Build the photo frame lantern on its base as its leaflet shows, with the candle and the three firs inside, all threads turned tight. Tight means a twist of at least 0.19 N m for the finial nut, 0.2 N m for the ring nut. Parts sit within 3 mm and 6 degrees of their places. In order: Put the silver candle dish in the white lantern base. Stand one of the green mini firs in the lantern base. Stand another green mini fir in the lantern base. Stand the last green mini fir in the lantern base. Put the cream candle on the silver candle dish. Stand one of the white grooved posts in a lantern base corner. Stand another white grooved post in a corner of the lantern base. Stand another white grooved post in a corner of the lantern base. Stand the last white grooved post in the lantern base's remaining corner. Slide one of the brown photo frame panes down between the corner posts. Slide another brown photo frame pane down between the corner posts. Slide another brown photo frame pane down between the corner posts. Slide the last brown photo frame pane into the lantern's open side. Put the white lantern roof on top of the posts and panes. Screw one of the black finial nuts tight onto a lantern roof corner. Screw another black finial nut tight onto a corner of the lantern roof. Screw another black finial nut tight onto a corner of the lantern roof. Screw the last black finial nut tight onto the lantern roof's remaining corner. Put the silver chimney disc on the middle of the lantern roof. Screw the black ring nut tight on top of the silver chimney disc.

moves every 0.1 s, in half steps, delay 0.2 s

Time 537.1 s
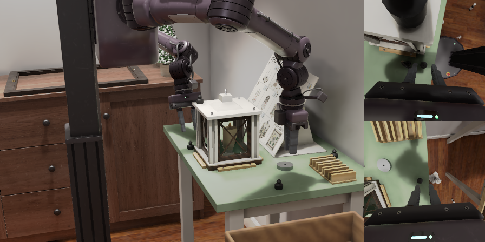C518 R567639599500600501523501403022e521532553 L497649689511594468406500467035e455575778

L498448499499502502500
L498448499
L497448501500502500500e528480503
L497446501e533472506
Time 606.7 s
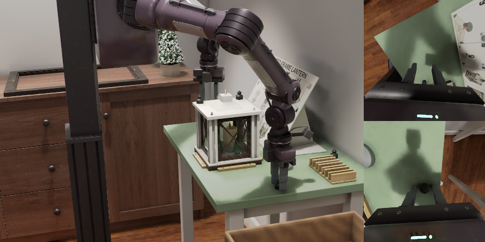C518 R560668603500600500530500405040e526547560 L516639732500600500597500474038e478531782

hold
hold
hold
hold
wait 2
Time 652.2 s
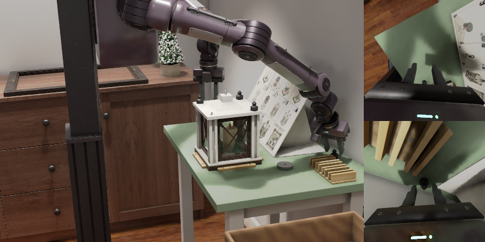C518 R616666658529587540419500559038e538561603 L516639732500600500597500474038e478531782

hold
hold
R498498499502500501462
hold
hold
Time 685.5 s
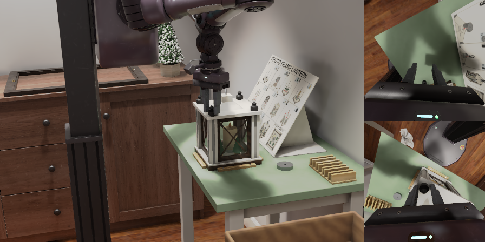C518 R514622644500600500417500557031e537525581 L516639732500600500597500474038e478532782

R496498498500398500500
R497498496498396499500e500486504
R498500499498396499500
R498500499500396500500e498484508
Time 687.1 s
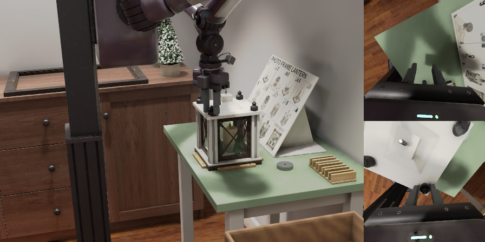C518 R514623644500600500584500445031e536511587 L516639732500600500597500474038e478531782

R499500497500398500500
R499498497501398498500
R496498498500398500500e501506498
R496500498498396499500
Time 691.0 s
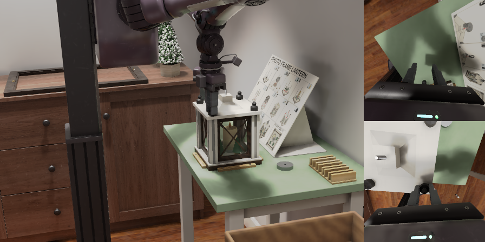C518 R514623644500600500520500402023e537522582 L516639732500600500597500474038e478531782

R498498499501602498500
R497498501501602498500
R497498501503602499500e499510493
R497498501503602499500
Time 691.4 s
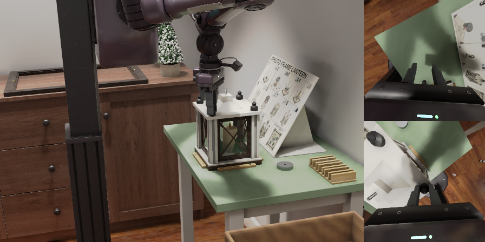C518 R514623644500600499444499417023e538525581 L516639732500600500597500474038e478531782

R497498501503604499500
R497498501503604499500e498504495
R497498501500602500500e501484503
R498498499500602500500e499488506
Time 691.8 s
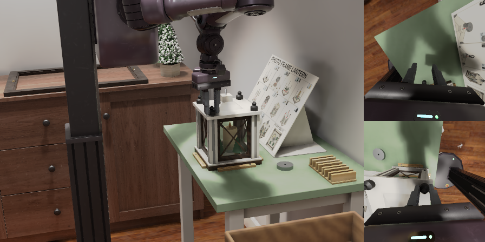C518 R514623644500600500402500481023e538527580 L516639732500600500597500474038e478531782

R498498499500602500500
R498498499501602498500
R498498499501596498500e500510496
R498498499500560500500
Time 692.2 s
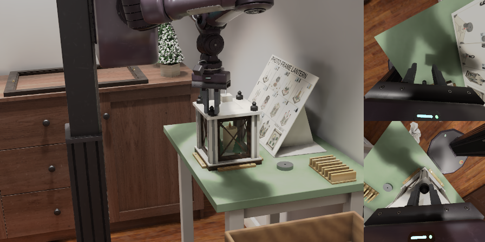C518 R514623644500600500417500556023e538527580 L516639732500600500597500474038e478532782

hold
hold
hold
R498498499500500500510
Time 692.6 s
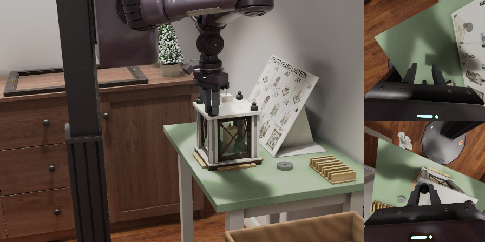C518 R514623644500600500435500576023e538528580 L516639732500600500597500474038e478532782

R498498499500500500508
hold
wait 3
R496500498500492500500
R496500498500476500500
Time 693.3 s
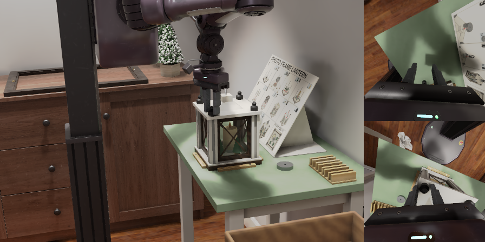C518 R514622644500600500435500576031e538527580 L516639732500600500597500474038e478532782

R498500499500450500500
R498500499500422500500e500488504
R498500499500406500500
R498498499500402500500
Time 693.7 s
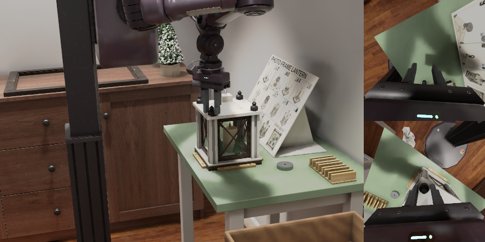C518 R514623644500600499412500547031e538526581 L516639732500600500597500474038e478532782

R496498498500400500500e500486504
R496500498500400500500
R498500499500400500500
R498500499500400500500e499486506
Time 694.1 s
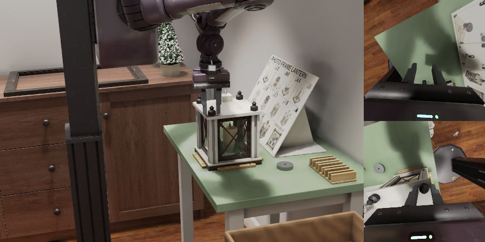C518 R514623644500600500404500473031e538524581 L516639732500600500597500474038e478531782

R498498499501400498500
R498498499501400498500
R499498497500400500500
R499498497500400500500e497484505
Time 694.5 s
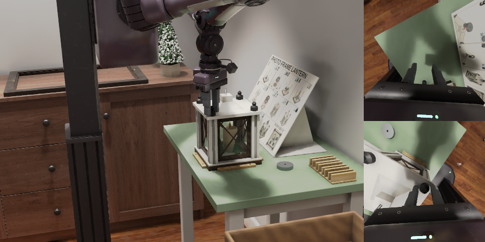C518 R514623644500600500450500413031e537521582 L516639732500600500597500474038e478532782

R498500499500402500500
R498500499500402500500
R498498499500400500500e497484505
R498498499500400500500
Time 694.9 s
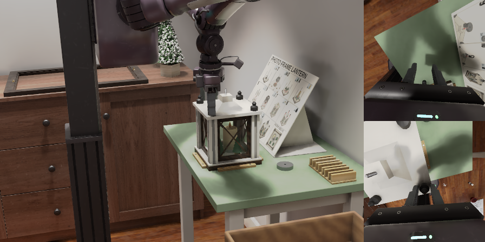C518 R514623644500600500524500403031e537518583 L516639732500600500597500474038e478531782

R498500499498400499500
R498500499501400498500e497484510
R498498499500400500500
R499498497500400500500
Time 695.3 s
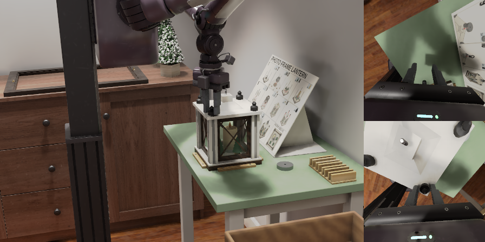C518 R514623644500600500585500447031e537514586 L516639732500600500597500474038e478531782

R497500496500400500500
R496500498500400500500e500502500
R498498499500424500500e501512494
R498498499500464500500
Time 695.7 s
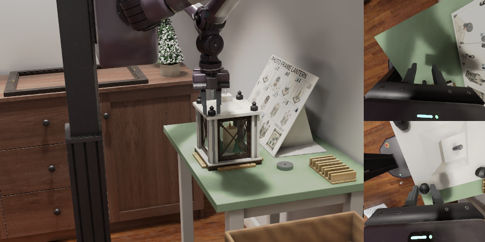C518 R514623644500600500598500521031e536513586 L516639732500600500597500474038e478532782

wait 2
R498500499500502500482
hold
R499500497500500500500
hold
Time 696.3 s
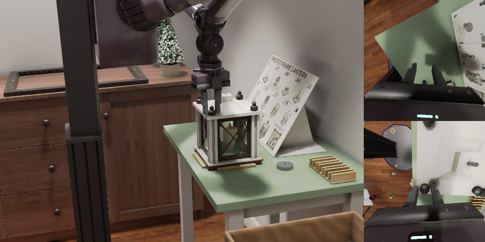C518 R514623644500600500593500536031e536514586 L516639732500600500597500474038e478532782

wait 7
R497500496
hold
hold
R497500496500516500500
R497500496500538500500
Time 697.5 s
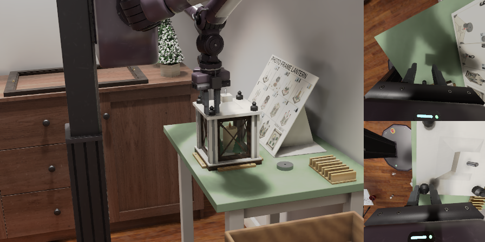C518 R514623644500600500593500536024e536514586 L516639732500600500597500474038e478532782

R497500496500568500500
R497498496500592500500
R497498496500604500500e502514492
R497498496500606500500
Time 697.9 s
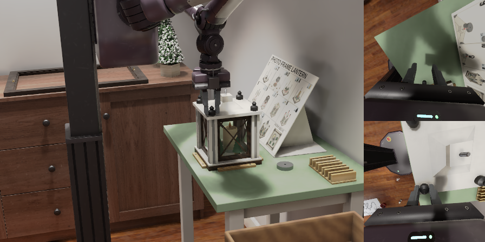C518 R514623644500600500600500499024e537516584 L516639732500600500597500474038e478532782

R497498496501606498500
R497498496501606498500e502512492
R497498496500608500500
R497498496500608500500
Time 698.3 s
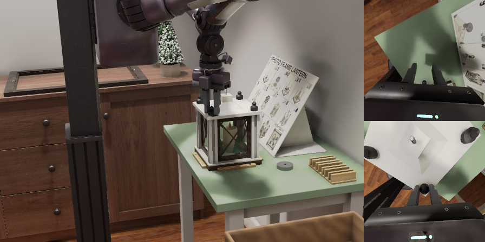C518 R514623644500600500569500427024e537519583 L516639732500600500597500474038e478531782

R496498495502606501500e497512492
R496498498502606501500
R496498498500606500500
R496498498500606500500
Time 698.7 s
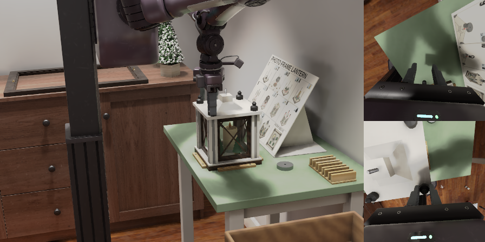C518 R514623644500600500494500400024e537522582 L516639732500600500597500474038e478532782

R496498498503606499500e498510495
R496498498503608499500
R497498496500608500500
R497498496499608502500
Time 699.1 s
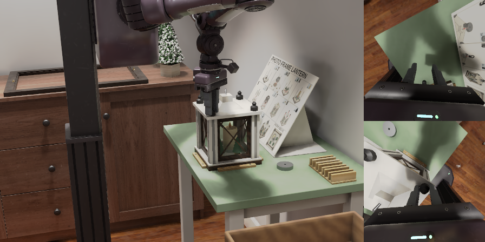C518 R514623644500600500424500435024e537525580 L516639732500600500597500474038e478532782

R497500496500608500500e501508498
R497500496500604500500e500486504
R498500499500580500500e501482507
R497498501500550500500
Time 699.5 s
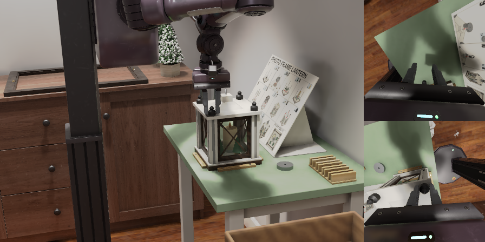C518 R514623643500600500401500510024e537526580 L516639732500600500597500474038e478532782

R498498499502526501500
hold
hold
hold
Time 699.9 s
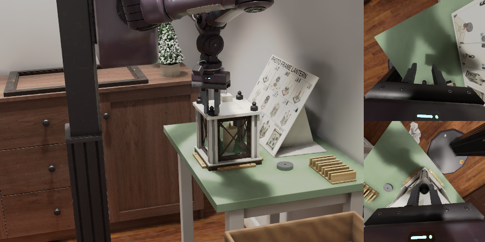C518 R514623644500600500409500541023e537525580 L516639732500600500597500474038e478532782

hold
R498498499
hold
hold
R498498499500502500515
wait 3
R498498499
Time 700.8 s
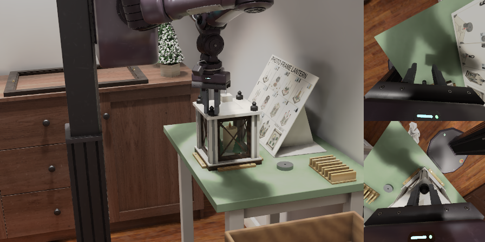C518 R514623644500600500409500541032e537525580 L516639732500600500597500474038e478532782

hold
R498492499
R498478499
R499464497
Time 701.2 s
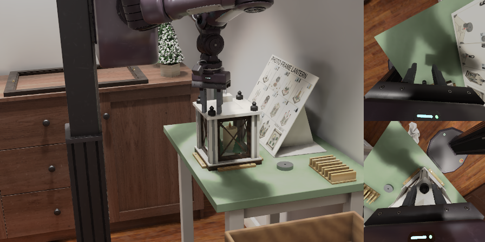C518 R514622644499600500409500542038e537525580 L516639732500600500597500474038e478532782

R504456497e489464492
R522456496500500500530e483454484
R550458495500502500500e476448481
R572462493e475458478
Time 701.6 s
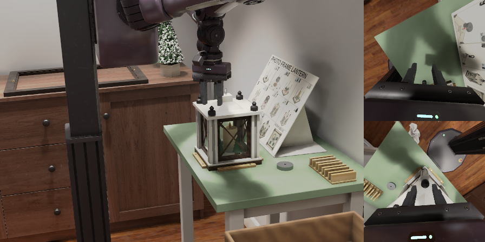C518 R517613643500600500409500542038e535517577 L516639732500600500597500474038e478531782

R588466492500502500500e482478482
R595476491500504500500e491492491
R598488490
R596500489498502499500
